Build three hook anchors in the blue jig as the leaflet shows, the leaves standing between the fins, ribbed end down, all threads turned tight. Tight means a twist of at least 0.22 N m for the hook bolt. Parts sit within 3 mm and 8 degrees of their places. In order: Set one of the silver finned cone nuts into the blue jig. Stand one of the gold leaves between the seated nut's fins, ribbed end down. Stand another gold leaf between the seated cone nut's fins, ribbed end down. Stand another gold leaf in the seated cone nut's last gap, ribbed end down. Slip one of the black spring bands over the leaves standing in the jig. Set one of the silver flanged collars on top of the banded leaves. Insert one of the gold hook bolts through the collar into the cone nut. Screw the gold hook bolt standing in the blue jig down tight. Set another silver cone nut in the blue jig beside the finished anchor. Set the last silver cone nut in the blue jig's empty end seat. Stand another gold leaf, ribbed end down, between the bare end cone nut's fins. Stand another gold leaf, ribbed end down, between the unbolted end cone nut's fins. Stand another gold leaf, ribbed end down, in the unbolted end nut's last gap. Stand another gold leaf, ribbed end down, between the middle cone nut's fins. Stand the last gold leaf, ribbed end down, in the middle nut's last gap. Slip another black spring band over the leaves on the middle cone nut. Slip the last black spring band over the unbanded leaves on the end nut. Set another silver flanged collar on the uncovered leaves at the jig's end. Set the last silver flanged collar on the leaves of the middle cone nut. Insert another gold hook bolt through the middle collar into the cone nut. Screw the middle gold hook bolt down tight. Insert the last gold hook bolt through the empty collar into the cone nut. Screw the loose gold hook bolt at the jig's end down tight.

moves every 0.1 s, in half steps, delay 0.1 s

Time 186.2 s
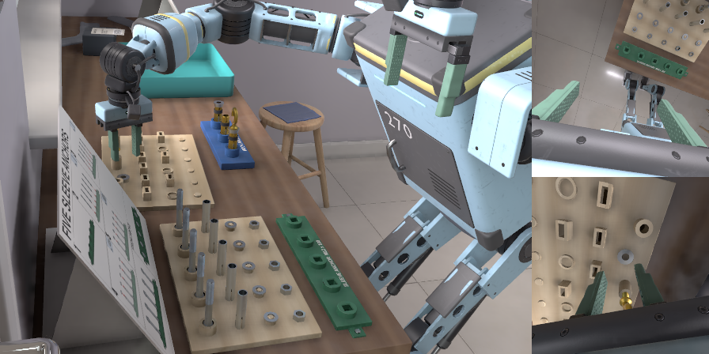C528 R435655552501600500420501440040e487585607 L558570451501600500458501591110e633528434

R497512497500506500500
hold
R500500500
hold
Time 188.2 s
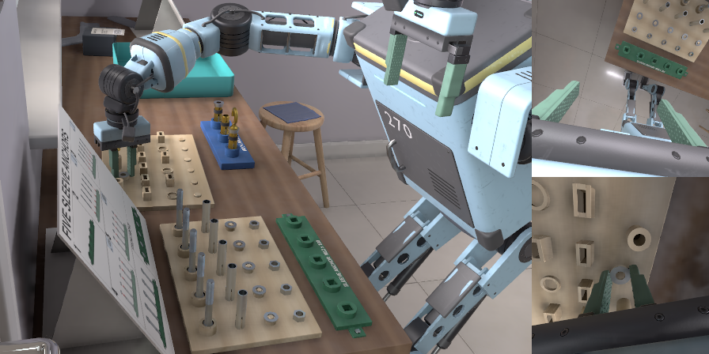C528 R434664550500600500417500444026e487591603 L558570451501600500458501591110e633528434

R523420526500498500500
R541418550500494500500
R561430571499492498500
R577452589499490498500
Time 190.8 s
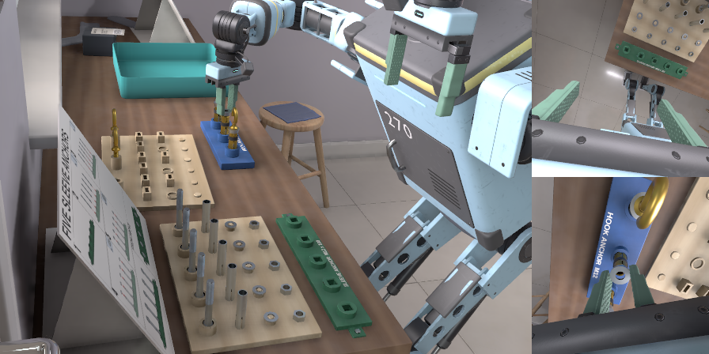C528 R487646611500600500432500427026e530592675 L558570451501600500458501591110e633528434

R500510500
R500510500
R500508500
R500506500
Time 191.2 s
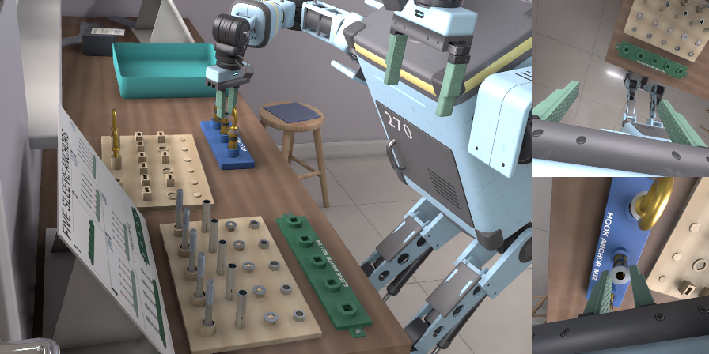C528 R487648611500600500432500427026e530593675 L558570451501600500458501591110e633528434

hold
hold
R500500500
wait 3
R500500500500500500511
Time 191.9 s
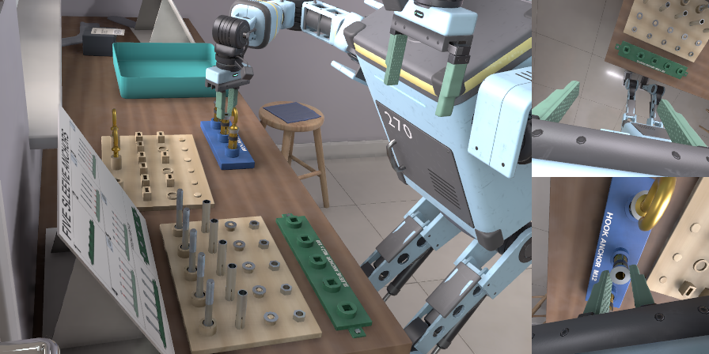C528 R487649611500600500432500427026e530593675 L558570451501600500458501591110e633528434

hold
hold
hold
R500496500
R500482500
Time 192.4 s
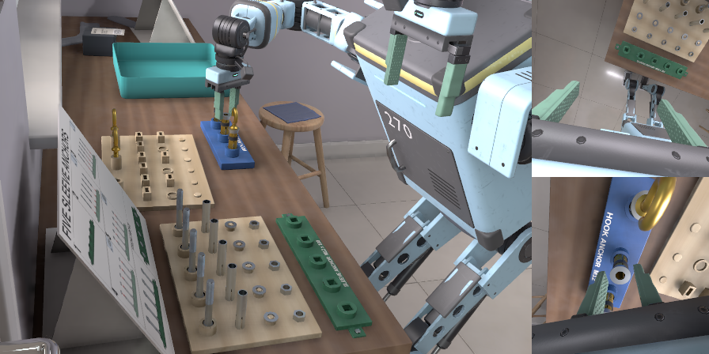C528 R487649611500600500432500427037e530593675 L558570451501600500458501591110e633528434

R494462496501494502500
R483436487501480502500
R469426474500460500500
R449444460499438498500
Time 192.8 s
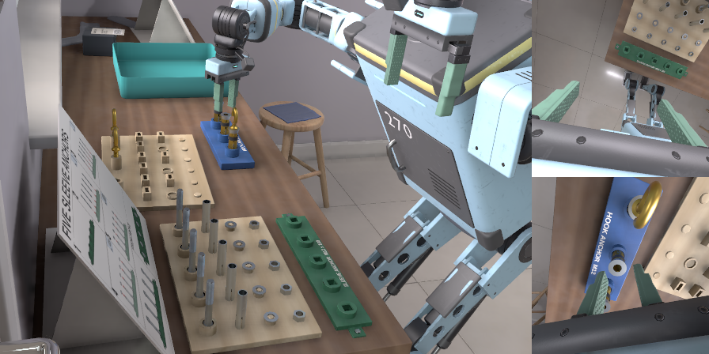C528 R485641610499600500437499423037e528591674 L558570451501600500458501591110e633528434

R434470450501420497497
R425488442502410499500e430460440
R422498441501404502500e436464437
R422500441500402500500e441468435
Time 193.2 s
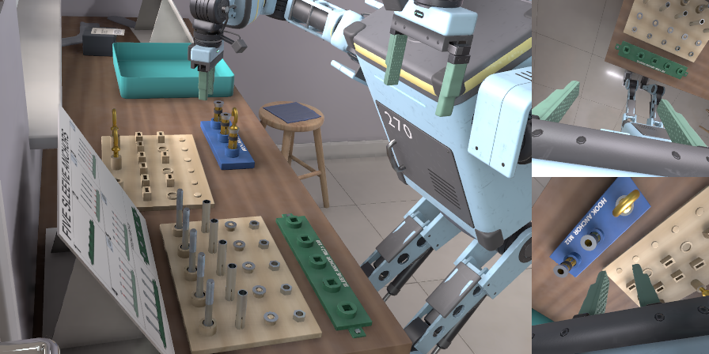C528 R472633600500600500487500401034e515583664 L558570451501600500458501591110e633528434

R422500441500404500500e441478427
R422502439498404501500e447484427
R422502439498402501500e450488422
R420500440501402502500
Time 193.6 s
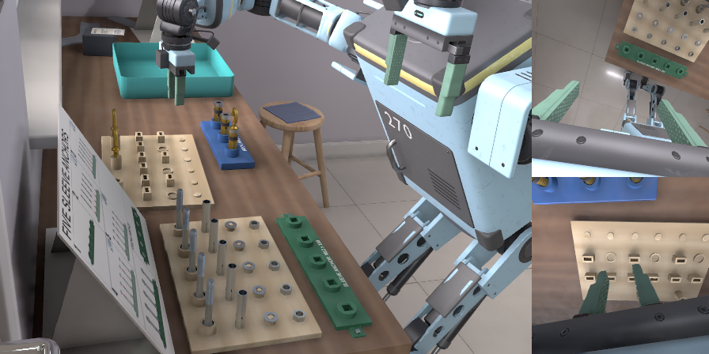C528 R456632587501600500555499416034e502577648 L558570451501600500458501591110e633528434

R422500441501404502500
R425502442500406500500
R428502445500410500500
R434502452501420502500
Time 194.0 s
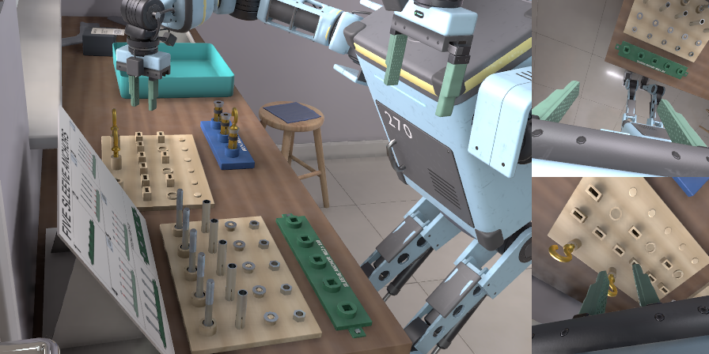C528 R439632574501600500596499473034e492577629 L558570451501600500458501591110e633528434

R445502461501434502500
R465508476500458500500
R484514488500478500500
R493510498
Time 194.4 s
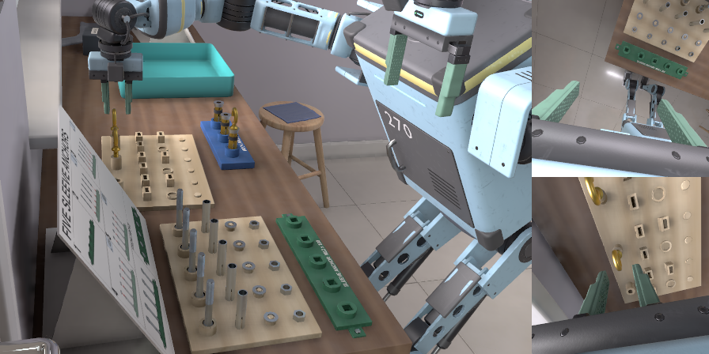C528 R428633565501600500598499520034e488580613 L558570451501600500458501591110e633528434

hold
hold
R500502500
R500508500498500501500
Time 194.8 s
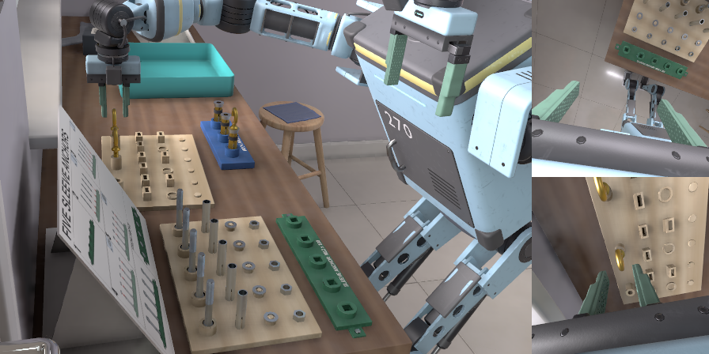C528 R427635564501600500597500524034e488580612 L558570451501600500458501591110e633528434

R500520500496498501500
R498540501
R498556501
R500562500e497518499
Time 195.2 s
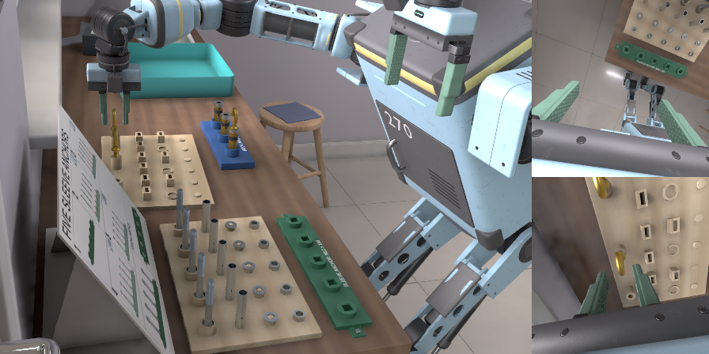C528 R427641564500600498597500525034e488582613 L558570451501600500458501591110e633528434

R500560500e497522497
R500544500e497520497
R501528502
R500514500
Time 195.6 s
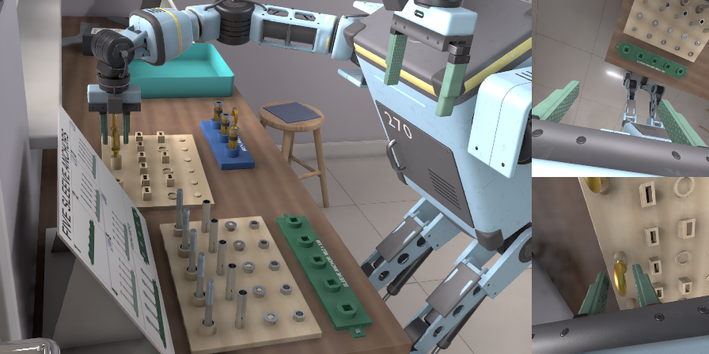C528 R427652564500600498597500524034e487587612 L558570451501600500458501591110e633528434

R500506500500500500466
hold
hold
hold
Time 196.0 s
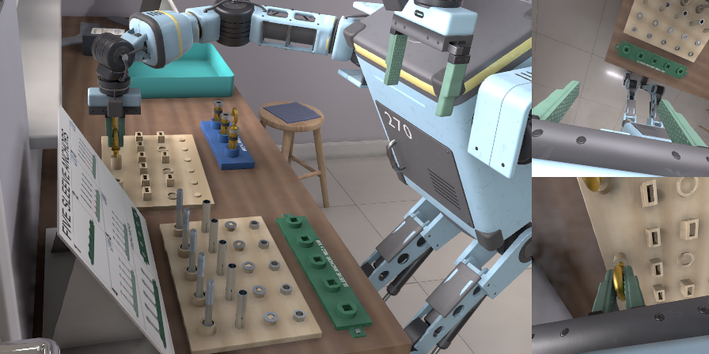C528 R427653564500600498597500524010e487588612 L558570451501600500458501591110e633528434

R500498500
R500488500
R500470500
R503444501
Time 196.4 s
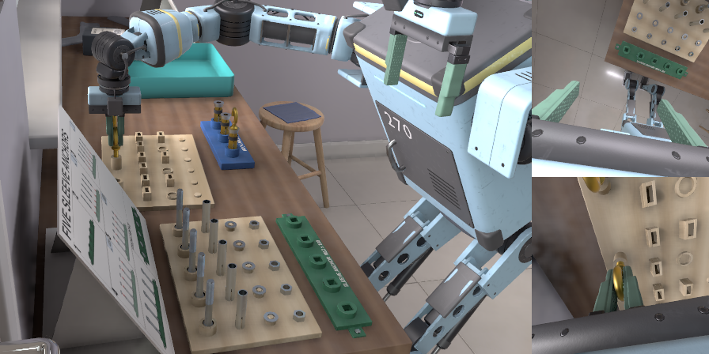C528 R427651564500600498597500524010e487588612 L558570451501600500458501591110e633528434

R508424506
R528416521500496500500
R550420539500490500500
R573438558500484500500
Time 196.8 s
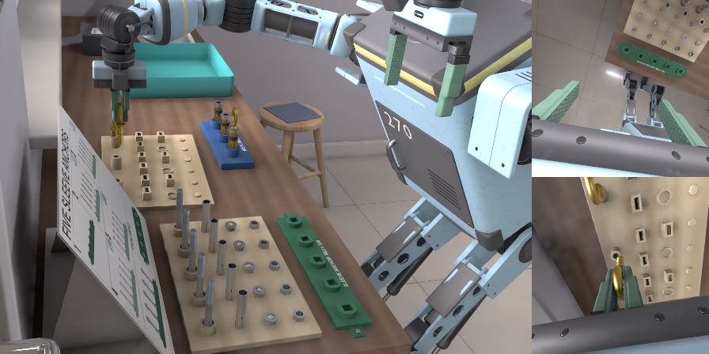C528 R431636567500600498596501527010e489581617 L558570451501600500458501591110e633528434

R592460571502482499500
R601482579501480497500e554492617
R606496582501480497500
R606500582501480497500
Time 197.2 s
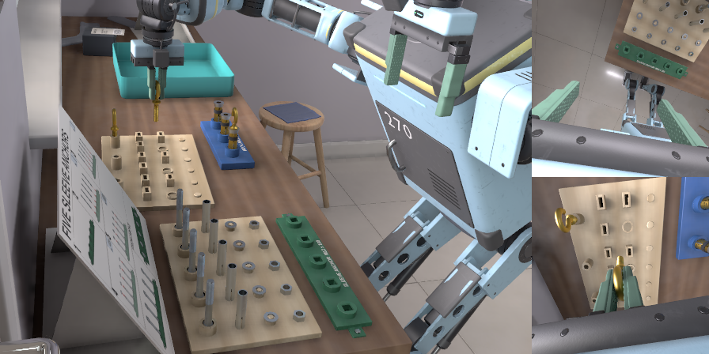C528 R450628583499600499592501540010e497577640 L558570451501600500458501591110e633528434

R605500580501478497500
R605500580499478498500
R603502578499480498500
R590502570502482499500
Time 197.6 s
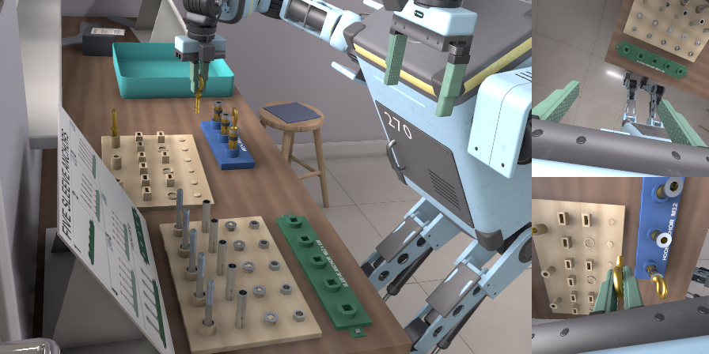C528 R472628600499600499585501553010e513582662 L558570451501600500458500591110e633528434

R573502557502486499500
R548508537501490497500
R528514521
hold
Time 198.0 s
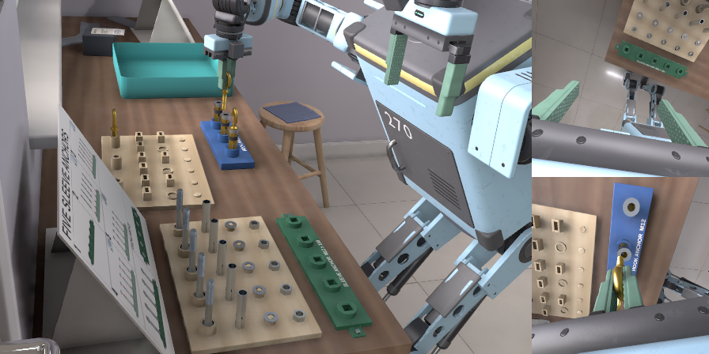C528 R486630611500600500579501561010e527589674 L558570451501600500458501591110e633528434

R503504501
hold
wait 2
R500502500500498500500
R502504499
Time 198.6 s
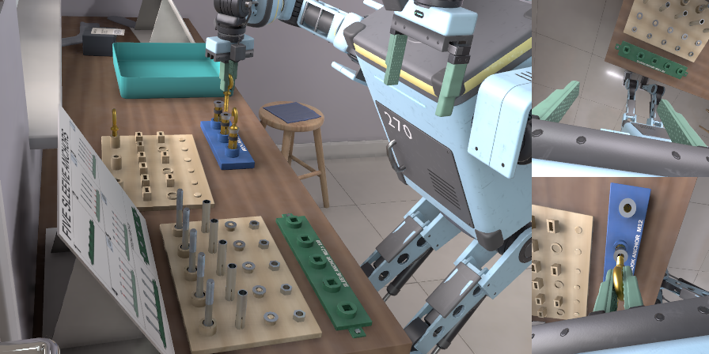C528 R487631611500600500579500561010e528590674 L558570451501600500458501591110e633528434

R502506499
R502508499
R500508500
R500510500
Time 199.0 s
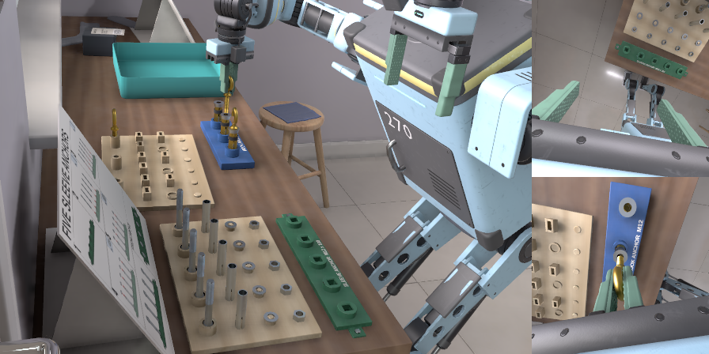C528 R487632611500600500579500562010e529590674 L558570451501600500458501591110e633528434

R500510500
R500512500
R500512500
R500512500
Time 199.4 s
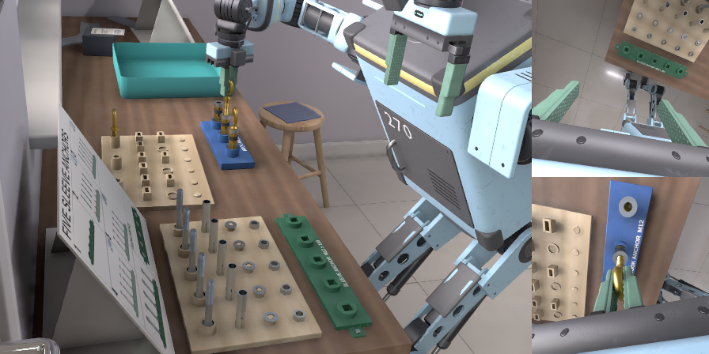C528 R487634611500600500579500561010e529591675 L558570451501600500458501591110e633528434

R500510500
R500510500
R500510500
R500510500
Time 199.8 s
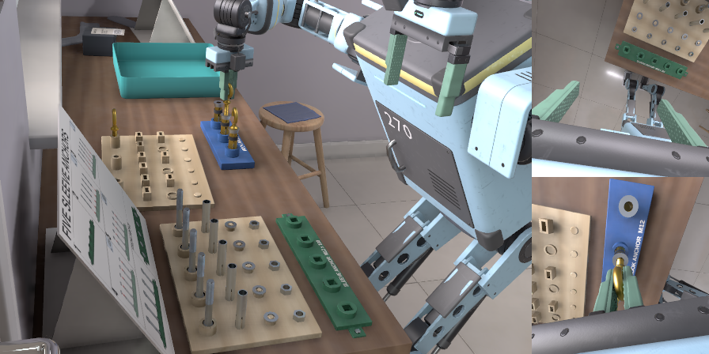C528 R487637611500600500579500561010e529591675 L558570451501600500458501591110e633528434

R500510500
R500512500
R500512500
R500510500
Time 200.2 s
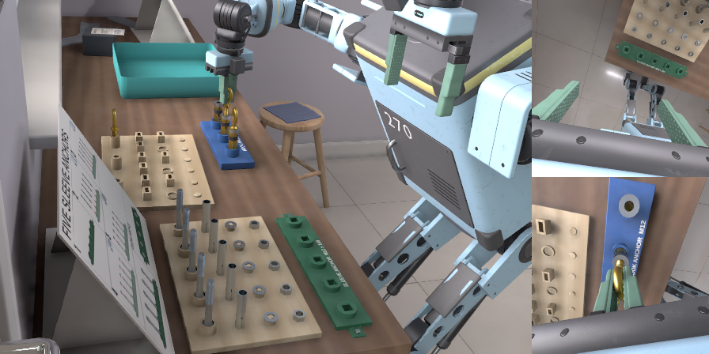C528 R487639611500600500579500561010e529591675 L558570451501600500458501591110e633528434

R500510500
R502512499
R502512499
R500510500
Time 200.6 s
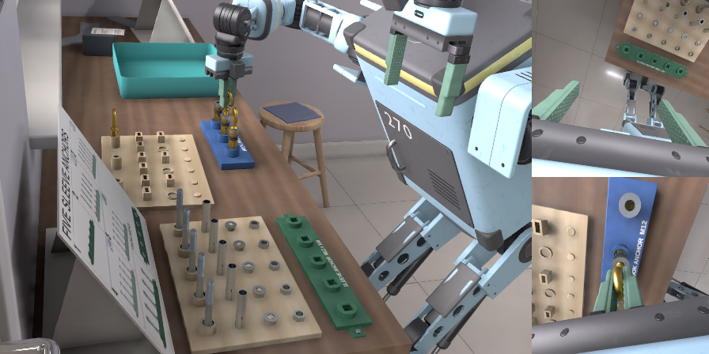C528 R487642611500600500579500561010e530592675 L558570451501600500458501591110e633528434

hold
hold
R500500500
hold
R500500500498508501500
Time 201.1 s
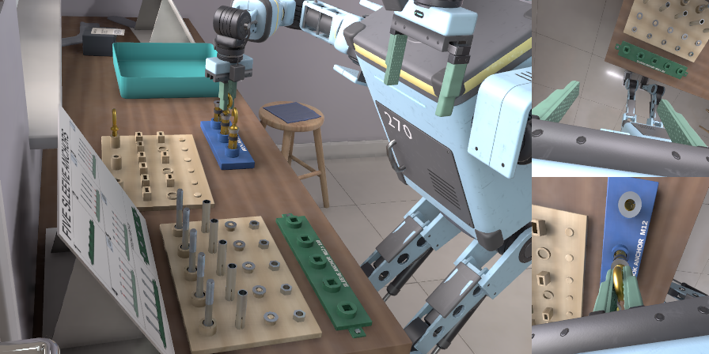C528 R487643611500600500579500561010e530592675 L558570451501600500458501591110e633528434

R500502500498548501500
R500502500501590502500
R500502500500610500500
R500502500500614500500
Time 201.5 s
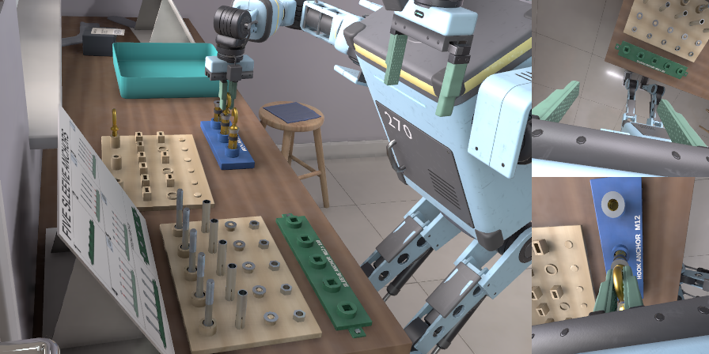C528 R487643611499600500595501532010e530592675 L558570451501600500458501591110e633528434

R498502501500616500500
R498502501501616502500
R498502501501616502500
R500502500501614502540
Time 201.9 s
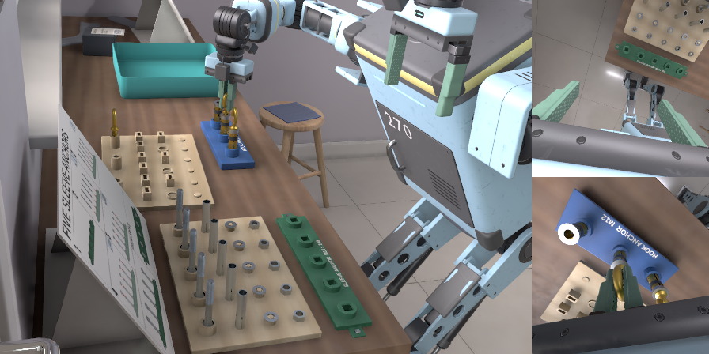C528 R487643611500600500586500450010e530592675 L558570451501600500458501591110e633528434

R501502502500556500540
R501500502500466500540
R500498500500406500500
R500500500500386500500
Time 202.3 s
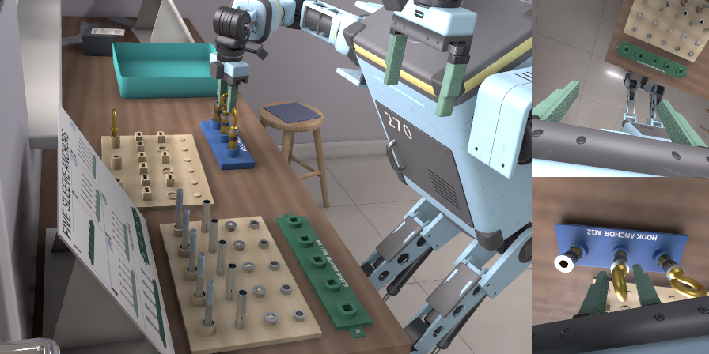C528 R487643611500600500564500423042e530592675 L558570451501600500458501591110e633528434

R500500500500384500500
R500500500500384500500
R500500500500384500500
R500500500502384499500
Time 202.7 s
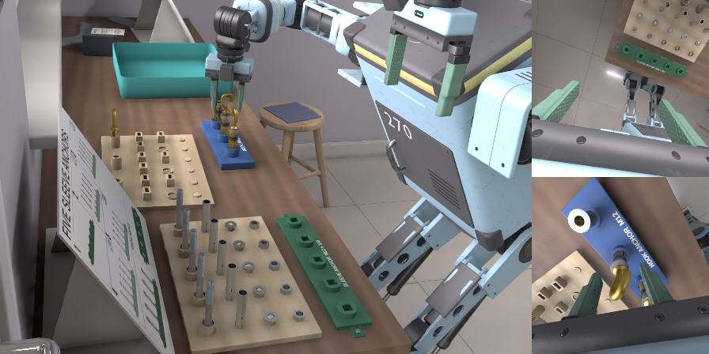C528 R487643611499600500600501497053e530592675 L558570451501600500458501591110e633528434

R500500500500384500500
R500500500499384498500
R500500500500384500500
R500500500500384500500
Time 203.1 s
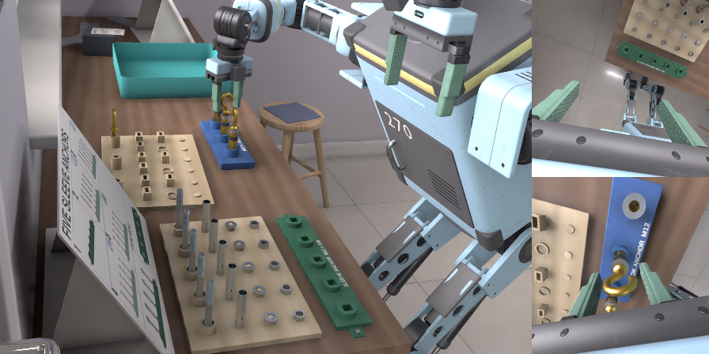C528 R487643611500600499568501574053e530592675 L558570451501600500458501591110e633528434

R500500500502386499500
R500500500502386499500
R500500500500394500460
R500500500500470500460
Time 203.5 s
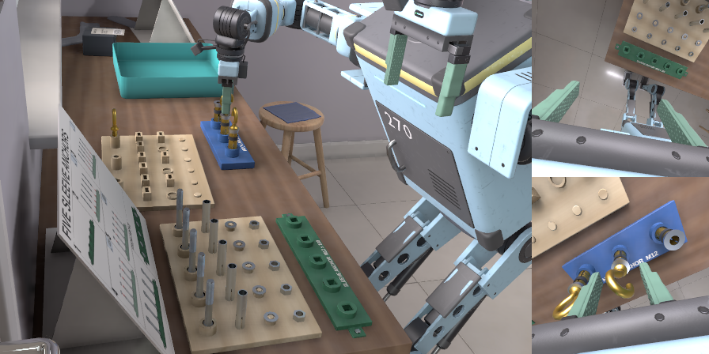C528 R487643611500600500489500599053e530592675 L558570451501600500458501591110e633528434

R500502500500558500460
R500502500500604500462
R500502500500616500500
R500502500500616500500
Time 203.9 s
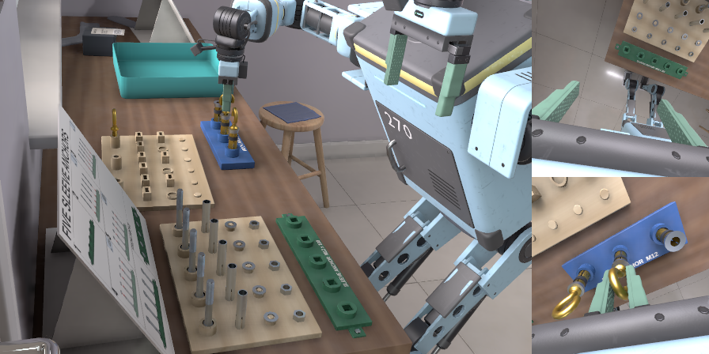C528 R487644611500600499509501600010e530591675 L558570451501600500458501591110e633528434

R500502500500616500500
R500500500500616500500
R500500500501616502500
R500500500501616502500
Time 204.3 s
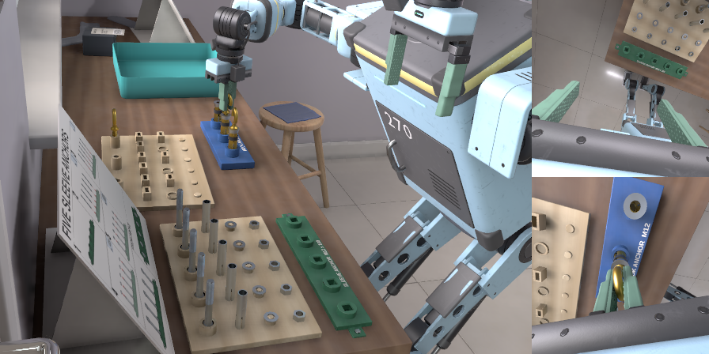C528 R487644611500600500581500559010e530591675 L558570451501600500458501591110e633528434

R500500500499616503500
R500500500498616501500
R500500500500616500500
R500500500500616500500
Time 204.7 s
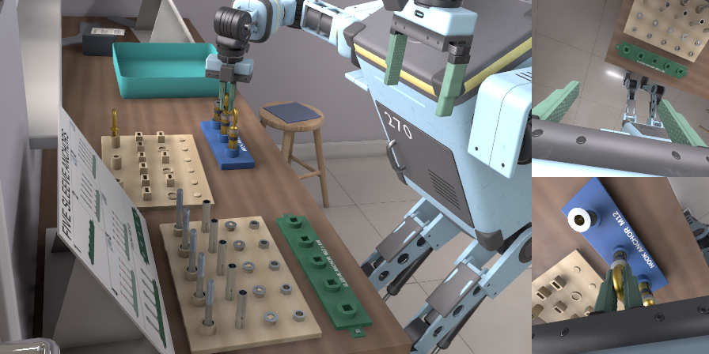C528 R487644611499600500597500477010e530591675 L558570451501600500458501591110e633528434

R500500500501616502500
R501500502500588500540
R501500502500502500540
R500498500500424500538
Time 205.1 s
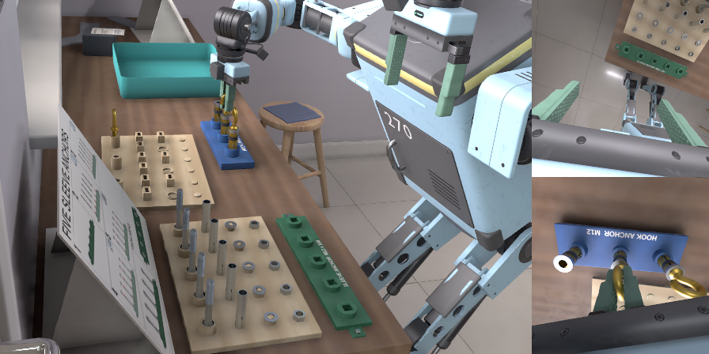C528 R487644611500600500553500415016e530591675 L558570451501600500458501591110e633528434

R499498498502390499500
R500500500502384499500
R500500500500384500500
R500500500500384500500
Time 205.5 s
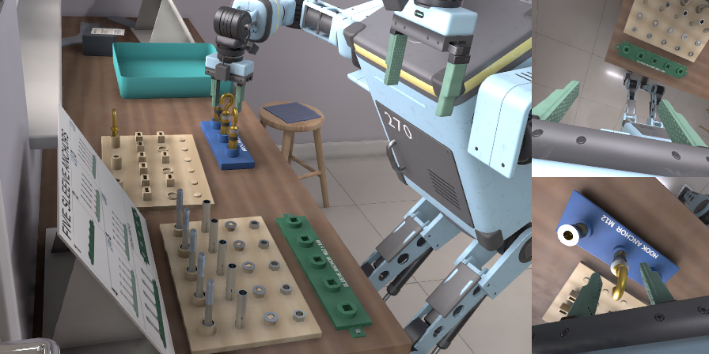C528 R487643611499600501595501468054e530591675 L558570451501600500458501591110e633528434

R500500500499384498500
R500500500499384498500
R500500500500384500500
R500500500500384500500
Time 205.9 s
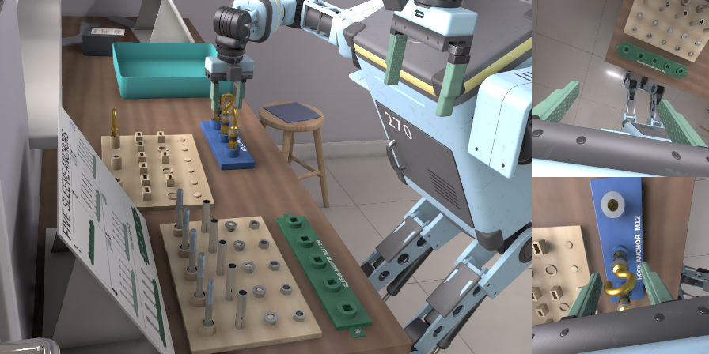C528 R487643611500600499586501550054e530591675 L558570451501600500458501591110e633528434

R500500500500384500500
R500500500500384500500
R500500500502384499500
R500500500502386499500
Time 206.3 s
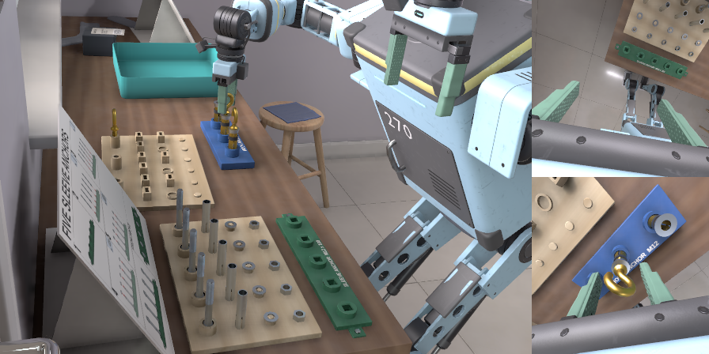C528 R487643611500600499518501598054e530591675 L558570451501600500458501591110e633528434

R500500500500436500460
R500502500500526500460
R500502500500592500460e497500499
R500502500500614500468e497500499
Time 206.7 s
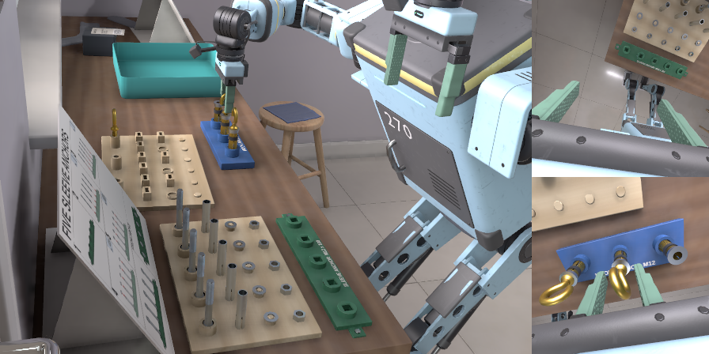C528 R487644611500600499480501598032e530591675 L558570451501600500458501591110e633528434

R500502500500616500500e500500500
R500502500500616500500e500500500
R500502500498616501500e500500500
R500502500499616503500e500500500
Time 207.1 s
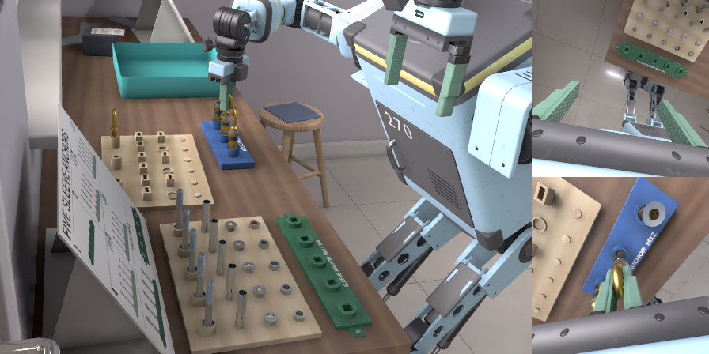C528 R487644611500600500560500580010e530591675 L558570451501600500458501591110e633528434

R500502500501616502500
R500502500500616500500
R498502501500616500500
R501502502500616500500
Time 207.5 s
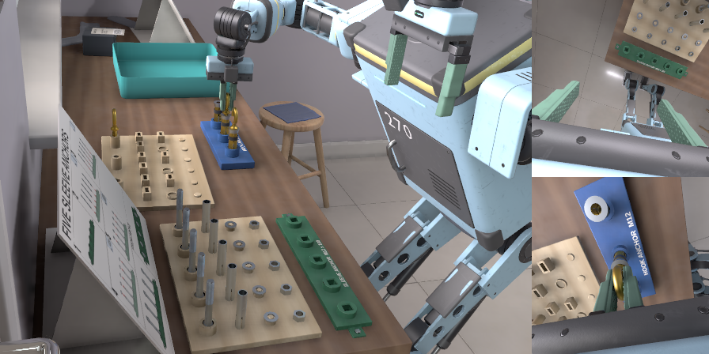C528 R487644611499600500600501507010e530591675 L558570451501600500458501591110e633528434

R501502502501616502500
R501502502501614502500
R501500502500608500540
R500500500500540500540
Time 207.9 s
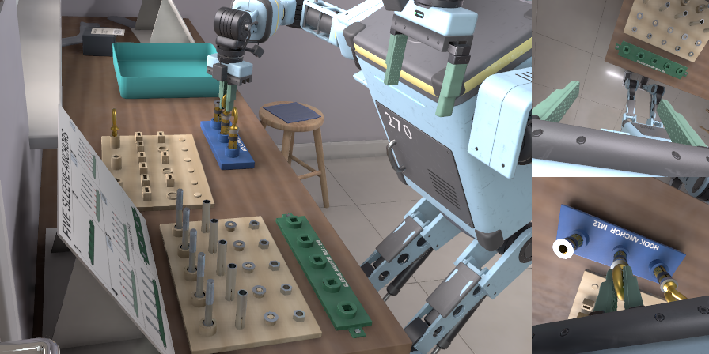C528 R487644611499600500571501430010e530591675 L558570451501600500458501591110e633528434

R500498500502450499540
R500498500502398499528
R500500500500386500500e500500500
R500500500500384500500
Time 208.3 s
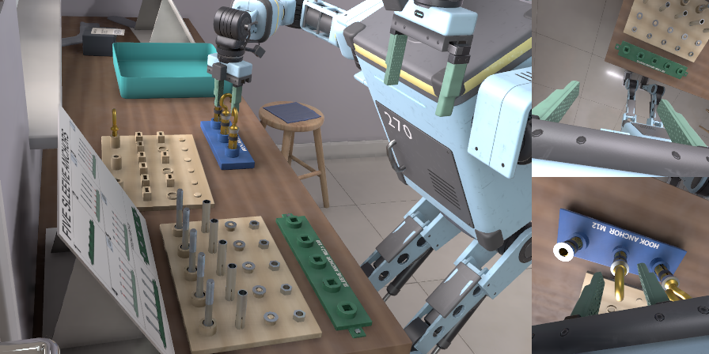C528 R487644611500600501581501441054e530591675 L558570451501600500458501591110e633528434

R500500500500384500500
R500500500499384498500e500498500
R500500500499384498500e497500499
R500500500500384500500e497500499
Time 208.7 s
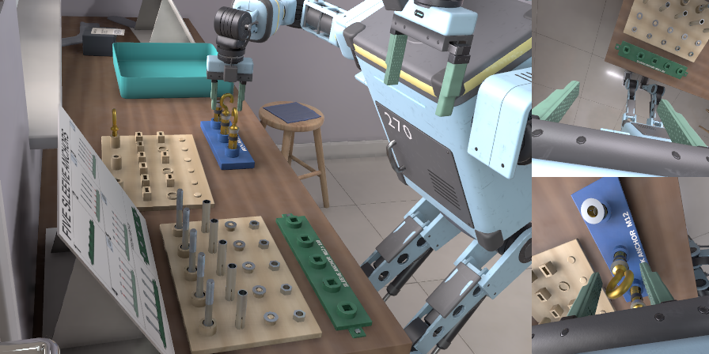C528 R487644611499600500597501523054e530591675 L558570451501600500458501591110e633528434

R500500500500384500500e497500499
R500500500500384500500e497500499
R500500500500384500500e497500499
R500500500500384500500e497500499
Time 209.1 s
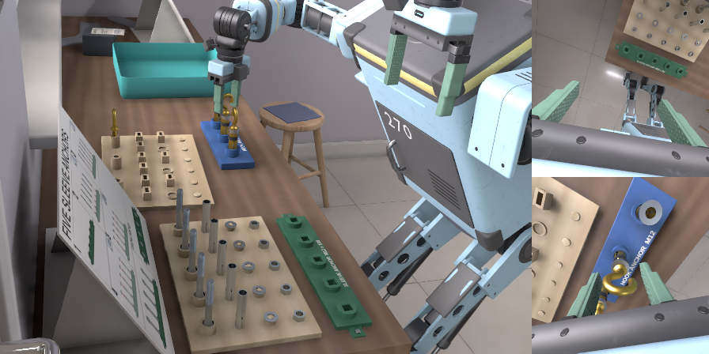C528 R487644611500600499547501588054e530591675 L558570451501600500458501591110e633528434

R500500500500386500500e497500499
R500500500500396500500
R500500500500436500500
hold
